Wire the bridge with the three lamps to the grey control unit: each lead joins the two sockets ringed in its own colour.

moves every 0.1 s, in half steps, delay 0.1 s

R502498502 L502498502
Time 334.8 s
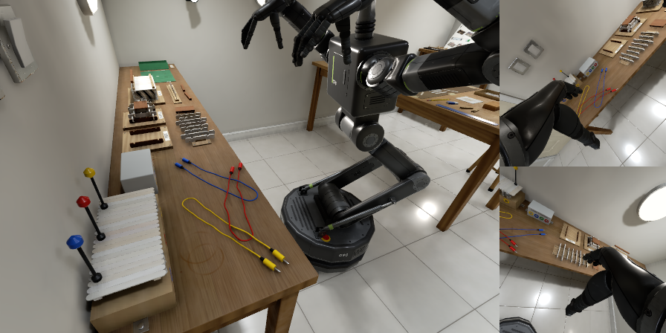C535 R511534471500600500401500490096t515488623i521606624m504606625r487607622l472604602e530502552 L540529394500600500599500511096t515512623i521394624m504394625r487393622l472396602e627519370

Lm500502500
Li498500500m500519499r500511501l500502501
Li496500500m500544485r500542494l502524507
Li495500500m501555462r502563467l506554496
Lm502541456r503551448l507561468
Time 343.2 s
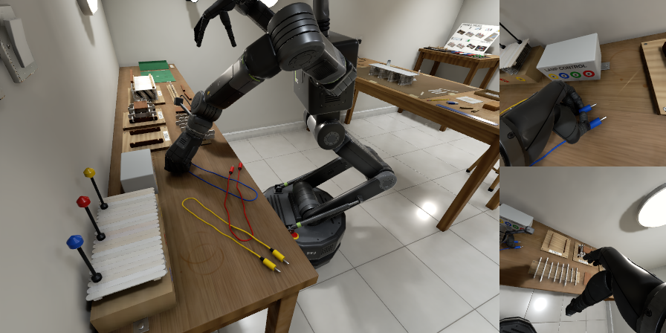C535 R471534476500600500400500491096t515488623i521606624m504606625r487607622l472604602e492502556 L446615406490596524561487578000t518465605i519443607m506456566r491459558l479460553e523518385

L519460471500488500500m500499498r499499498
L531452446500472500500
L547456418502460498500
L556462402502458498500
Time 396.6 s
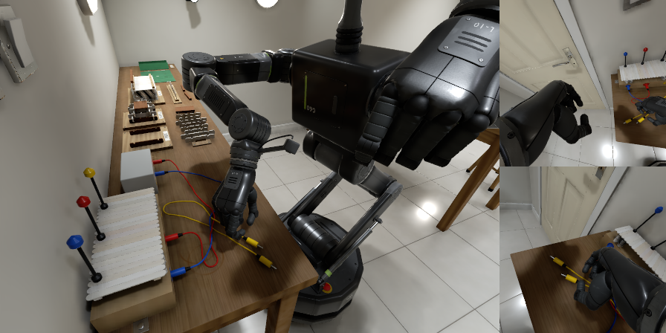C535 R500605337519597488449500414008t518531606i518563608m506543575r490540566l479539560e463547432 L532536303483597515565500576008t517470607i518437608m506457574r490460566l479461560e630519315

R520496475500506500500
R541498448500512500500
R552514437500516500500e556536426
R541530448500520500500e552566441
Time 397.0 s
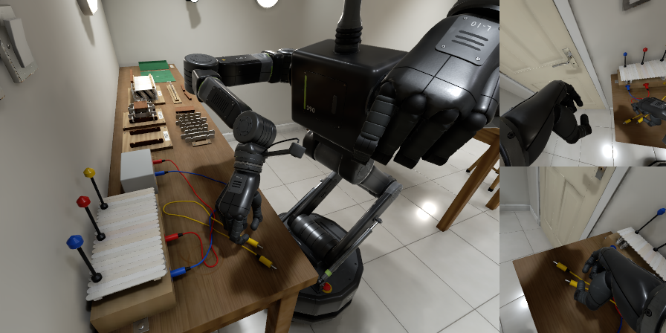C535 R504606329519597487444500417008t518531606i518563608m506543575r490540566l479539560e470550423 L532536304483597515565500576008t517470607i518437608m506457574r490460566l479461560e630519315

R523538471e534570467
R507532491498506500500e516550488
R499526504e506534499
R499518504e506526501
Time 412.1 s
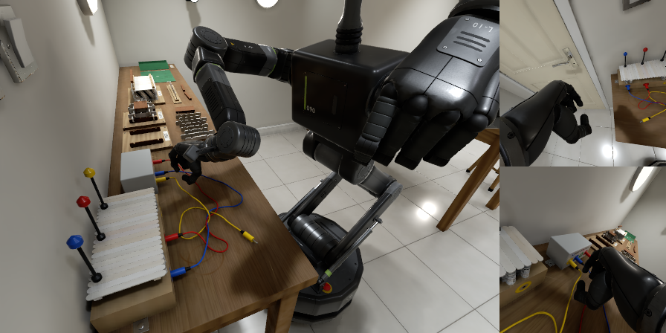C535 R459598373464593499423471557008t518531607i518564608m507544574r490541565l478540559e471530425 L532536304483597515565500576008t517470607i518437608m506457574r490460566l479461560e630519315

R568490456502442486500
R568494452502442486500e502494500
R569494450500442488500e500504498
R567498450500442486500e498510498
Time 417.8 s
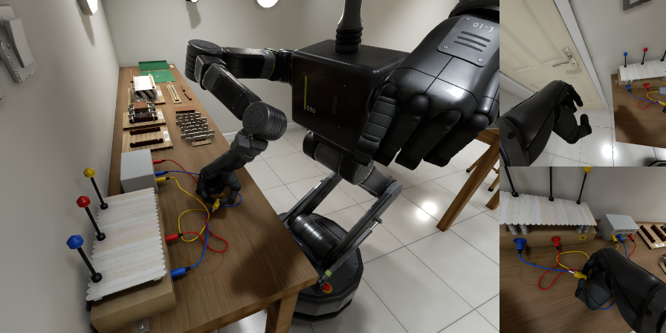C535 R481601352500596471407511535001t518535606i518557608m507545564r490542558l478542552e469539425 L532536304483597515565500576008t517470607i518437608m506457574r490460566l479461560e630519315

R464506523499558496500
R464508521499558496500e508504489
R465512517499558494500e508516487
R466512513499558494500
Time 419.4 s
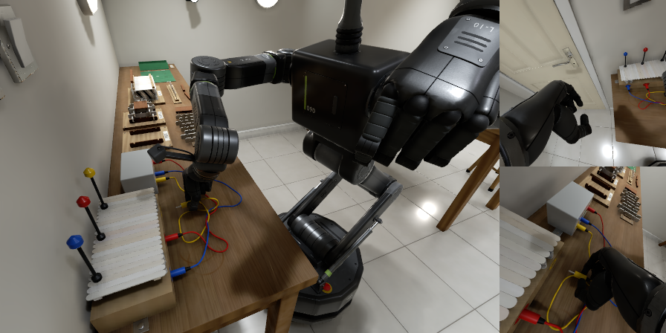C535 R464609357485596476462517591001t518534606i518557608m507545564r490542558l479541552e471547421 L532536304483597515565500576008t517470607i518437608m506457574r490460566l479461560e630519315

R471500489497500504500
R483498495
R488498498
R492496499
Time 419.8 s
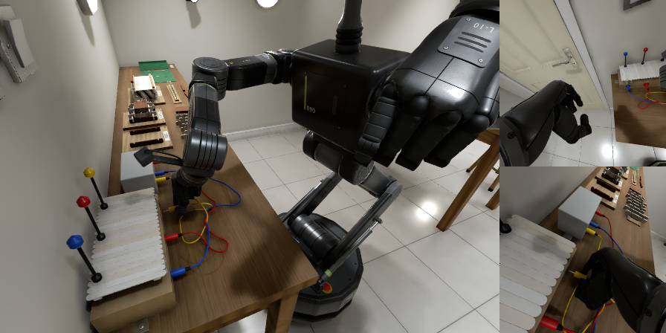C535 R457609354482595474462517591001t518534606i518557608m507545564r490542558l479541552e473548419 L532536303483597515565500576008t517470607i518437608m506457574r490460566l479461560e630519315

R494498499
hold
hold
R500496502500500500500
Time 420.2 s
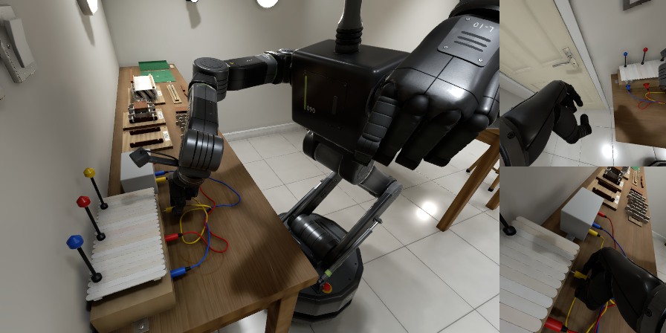C535 R456609353482595474462517591001t518534606i518557608m507545564r490542558l479541552e473548419 L532536304483597515565500576008t517470607i518437608m506457574r490460566l479461560e630519315

hold
hold
R498498502
R494500501t500505498i501494497m500499501
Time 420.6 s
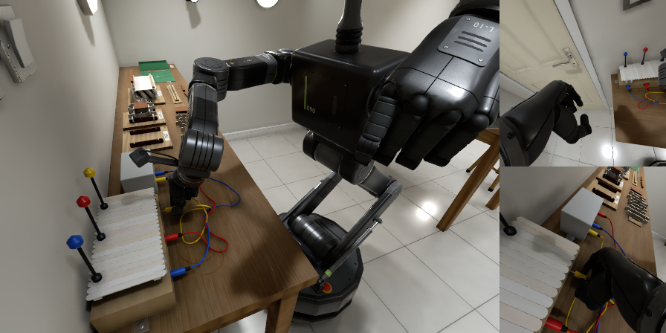C535 R456609353482595474462517591001t518534606i518557608m507545564r490542558l479541552e473548418 L532536304483597515565500576008t517470607i518437608m506457574r490460566l479461560e630519315

R492500501t501509496i502491495m500500501
R490498500t502513493i503487492m500500499r500500499
R488498498t502515492i503486491l500500499
R484498498t503517491i504484489r500501498e505512495
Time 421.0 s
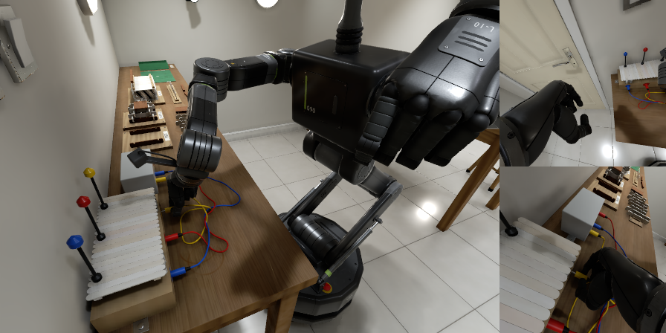C535 R455609353483595475462517591000t517536605i519556607m507545564r490542558l479541552e474548418 L532536304483597515565500576008t517470607i518437608m506457574r490460566l479461560e630519315

R485498496t503519489i504482487e505516495
R482498497t504520487i505480485m500501499e505514495
R481498495t504521487l500501499
R477498494t505521487i505479485
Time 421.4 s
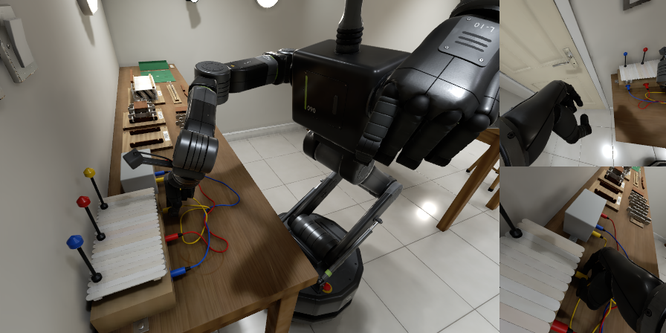C535 R454609352483595475462517591000t516537605i519556607m507545563r490543556l478541551e474550418 L532536304483597515565500576008t517470607i518437608m506457574r490460566l479461560e630519315

hold
hold
R492498501
R498496502
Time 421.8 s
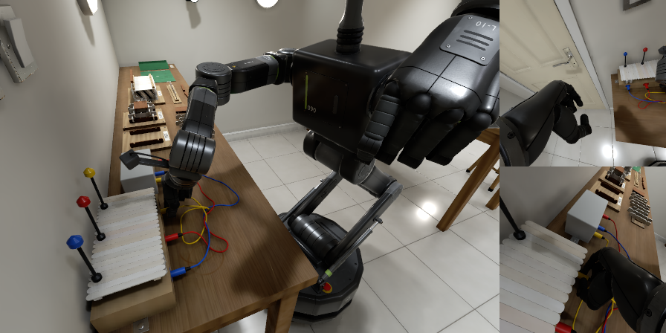C535 R453609352483595475462517591000t516537605i519556607m507545563r490543556l478542551e475551417 L533536304482597515565500576008t517470607i518437608m506457574r490460566l479461560e630519315

hold
hold
hold
Rt503516490i504483489
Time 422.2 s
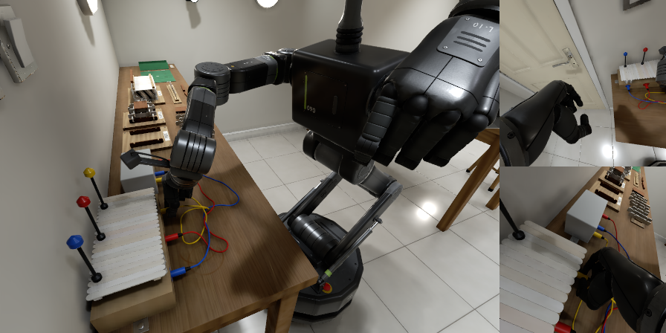C535 R453609352482595475462517591000t516537605i519556607m507545563r490543556l478542551e474550418 L532536304483597515565500576008t517470607i518437608m506457574r490460566l479461560e630519315

Rt501506497i501494497
Rt500499500i500500501
Rt500499500i500501500
Rt501498500i500501499
Rt501498500i500502499
Rt501495502i500505500m500499502r500499501l500499501
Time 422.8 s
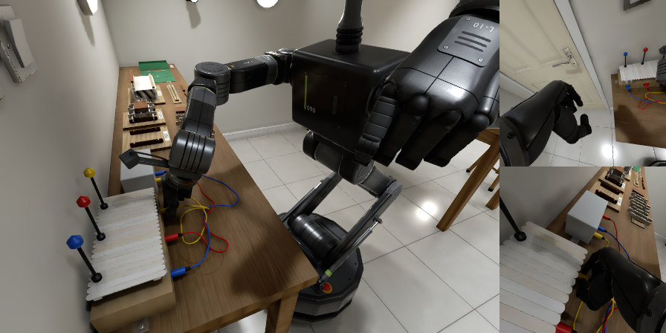C535 R452609351482595474462517591003t516534605i518559608m507545563r490543556l478542551e474550417 L532536303483597515565500576008t517470607i518437608m506457574r490460566l479461560e630519315

R502498502t501494502i499505500m500499505r500500503l501497503
Rt501497500m500500506r500499504l501498505
Rm500500506r500497504l500499503
R503496505t500501499m500500505r500498506l500501504
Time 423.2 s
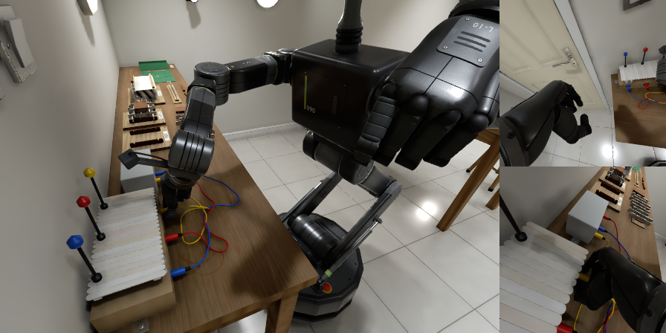C535 R452609351482595474462517591010t517529606i518564608m507545568r490542560l478540554e474550417 L532536304483597515565500576008t517470607i518437608m506457574r490460566l479461560e630519315

R505480507t500501500m500499505l501499504
R510462514i500499500m500500502l501499504
R525450524500496502500m500500502r500500502
R539446533499490504500t500497500i500503500m500500501
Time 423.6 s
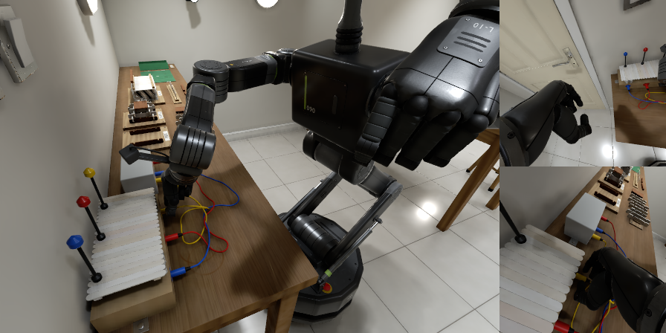C535 R454604353482595474461517591009t518530606i518564608m507544573r490540565l479539559e472547420 L532536303483597515565500576008t517470607i518437608m506457574r490460566l479461560e630519315

R554438541500474510500t499491501i499509500e476436535
R563430548501460516500t498487502i498514500e483402542
R568426557503454519500t498486503i498513503e497378544
R570424560503454517500e511374544 Le498504498
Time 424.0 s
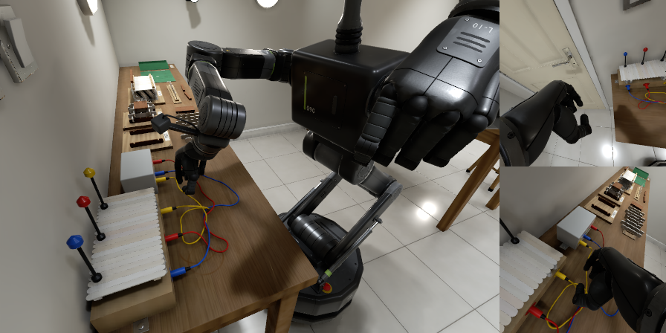C535 R465591361480593470442513580024t516520608i516575608m507544574r490540566l479539559e468529429 L532536304483597515565500576008t517470607i518437608m506457574r490460566l479461560e630519315

R567426561503458517500e518394541
R565424561502460514500e521404546
R560434558502464512500e525414544
R551442551502472511500e525432536
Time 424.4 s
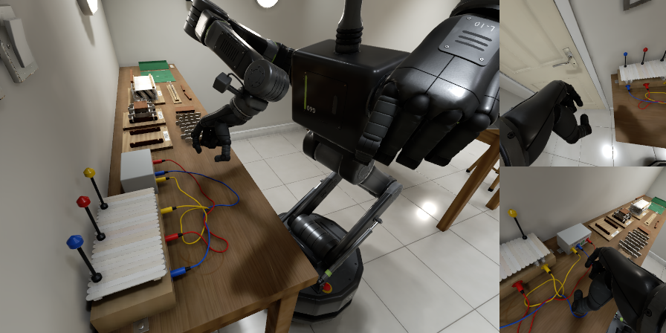C535 R479577373478591465420504560034t515513609i515580611m507544574r490540566l479539559e472508438 L532536303483597515565500576008t517470607i518437608m506457574r490460566l479461560e629520314

R530466529501484506500
R511486510
hold
hold
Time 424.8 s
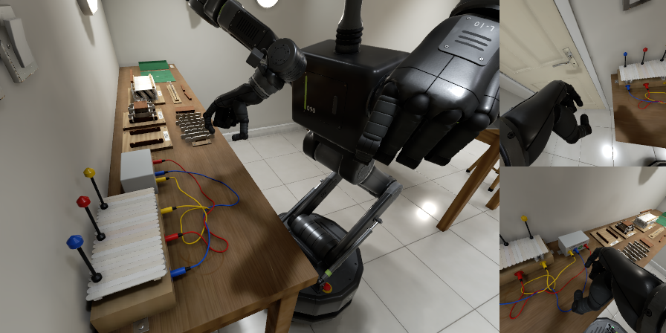C535 R484571377478590463414500551034t515513609i515580611m507544574r490540566l479539559e474504441 L532536304483597515565500576008t517470607i518437608m506457574r490460566l479461560e629520314

hold
R501498504
hold
hold
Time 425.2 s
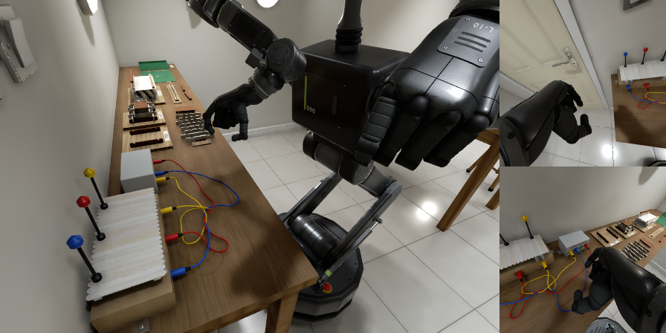C535 R484571377478591464414500552034t515513609i515580611m507544574r490540566l479539559e474504441 L532536303483597515565500576008t517470607i518437608m506457574r490460566l479461560e629520314

hold
hold
hold
hold
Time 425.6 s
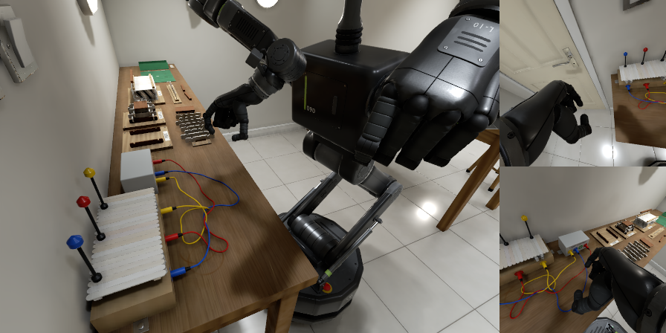C535 R484571377478591464414500552034t515513609i515580611m507544574r490540566l479539559e474504441 L532536303483597515565500576008t517470607i518437608m506457574r490460566l479461560e629520314

hold
hold
hold
hold
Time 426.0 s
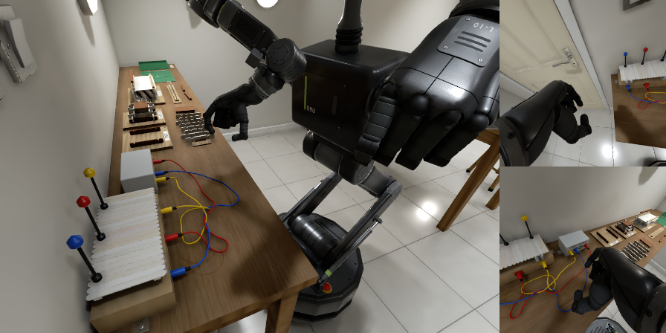C535 R484571377478591464414500552034t515513609i515580611m507544574r490540566l479539559e474504441 L532536304483597515565500576008t517470607i518437608m506457574r490460566l479461560e629520314

done
